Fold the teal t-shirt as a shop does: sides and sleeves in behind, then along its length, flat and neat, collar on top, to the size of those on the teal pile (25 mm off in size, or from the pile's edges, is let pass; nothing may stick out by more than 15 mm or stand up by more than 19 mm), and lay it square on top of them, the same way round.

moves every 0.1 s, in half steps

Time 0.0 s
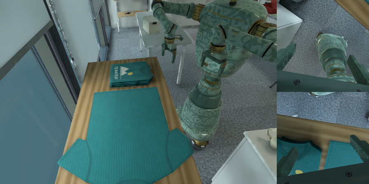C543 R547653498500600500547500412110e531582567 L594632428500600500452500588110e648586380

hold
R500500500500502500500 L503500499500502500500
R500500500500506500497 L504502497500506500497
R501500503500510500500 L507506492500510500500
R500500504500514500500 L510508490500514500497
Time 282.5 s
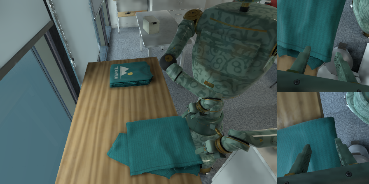C543 R565687392467591523594532512051e535615428 L571687339466591523594532513051e662629332

R487456499503500483500 L488452498503502483500
R496484500
L502498501
hold
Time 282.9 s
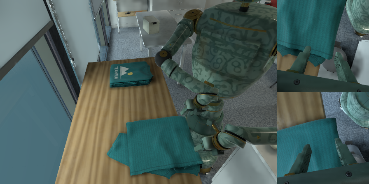C543 R563681392474593524596524512051e530612430 L569681338473593524596524512051e657626330

hold
hold
R499500502 L499500502
hold
R499502502 L499500502
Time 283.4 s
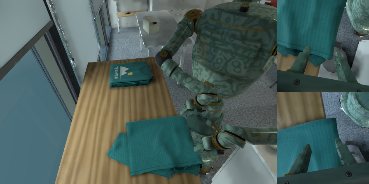C543 R563681392473593524596524512051e530612430 L569681338473593524596525512051e656626330

hold
L500500500
hold
R498498499500498500500 L499498502500498500500
R490496497501494498500 L500496504499494497500
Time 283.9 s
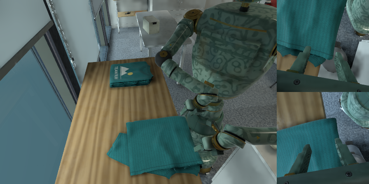C543 R563682392473593524596524513051e530612430 L569681338473593524596524513051e656626330

R481492494500488496500 L500494509500488496500
R469490490498482495500e483506518 L500490512498480495500
R459488487499476493500e480508523 L499488513499476493500
R454486484499472493500e477506524 L499486518499472493500
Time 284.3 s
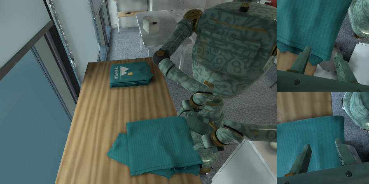C543 R558680390474594521595521522051e527613434 L569680340474594521595521523051e656625330

R452484483499470493500e476504526 L498484520500470491500
R452484483499468493500 L499484518499470490500
R450484483499468493500 L501484519499470490500
R450486483500470491500 L500486521499470493500
